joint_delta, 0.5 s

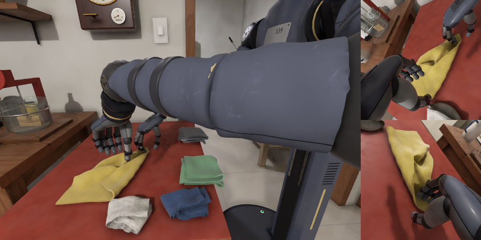R joints 21 13 -35 98 16 -70 10, 538 -45 824, 3 1 -100, 88 47 3, 33, tips 15 23 124, 21 71 125, 4 71 125, -13 71 122, -28 73 110. L joints 64 48 -73 96 74 -53 -2, 570 159 930, -1 0 -100, -67 74 1, 43, tips 15 -18 124, 21 -76 125, 4 -76 125, -13 -77 122, -28 -79 109. Torso joints 734. Base. Camera 417 548 1161, -1 -94 -35, -100 2 -3

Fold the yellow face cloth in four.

R497501500496500508499499t500500500i500499500m500500500r500500500l500500500 L500500500500500500500501t500500500i500500500m500500500r500500500l500500500
